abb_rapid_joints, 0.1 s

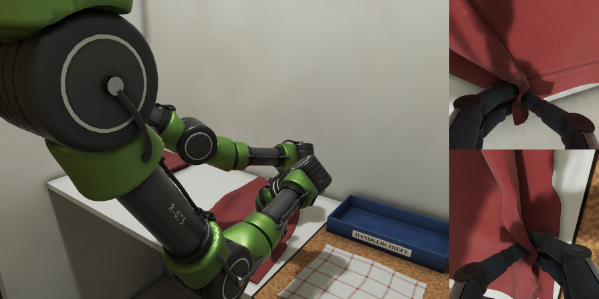R joints -22 24 79 51 -105 92, 527 70 43, -6 16 -99, 52 -84 -17, 0, tips 0 -4 142, 12 6 145, -12 6 145. L joints -6 47 33 -61 -77 -59, 785 284 32, 37 28 -89, -9 96 27, 0, tips 0 5 142, 12 -9 145, -12 -10 146. Torso joints 597. Base. Camera 48 -574 588, 46 82 -34, 87 -49 -1
T_ROB_R: MoveAbsJ [-21.6,24.3,78.8,51.0,-104.7,92.3], vmax, fine, tool0;
T_ROB_R: g_MoveTo 0.0;
T_ROB_R: Set_thumb [0.0,-4.5,141.8];
T_ROB_R: Set_index [11.5,6.5,144.7];
T_ROB_R: Set_middle [-11.5,6.4,144.5];
T_ROB_L: MoveAbsJ [-6.3,46.9,33.0,-60.9,-77.4,-59.4], vmax, fine, tool0;
T_ROB_L: g_MoveTo 0.0;
T_ROB_L: Set_thumb [0.0,5.0,142.2];
T_ROB_L: Set_index [11.5,-9.3,145.1];
T_ROB_L: Set_middle [-11.5,-9.6,145.5];
Set_torso [596.8];
Set_base [0.0,0.0,0.0];

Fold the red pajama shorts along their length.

T_ROB_R: MoveAbsJ [-18.2,24.1,76.1,58.7,-104.4,88.7], vmax, fine, tool0;
T_ROB_R: Set_thumb [0.0,17.9,127.2];
T_ROB_R: Set_index [11.5,-13.6,133.9];
T_ROB_R: Set_middle [-11.5,-13.3,134.4];
T_ROB_L: MoveAbsJ [-6.3,46.9,32.9,-61.0,-77.3,-59.3], vmax, fine, tool0;
T_ROB_L: Set_thumb [0.0,-3.1,138.2];
T_ROB_L: Set_index [11.5,-1.6,141.4];
T_ROB_L: Set_middle [-11.5,-0.6,141.5];
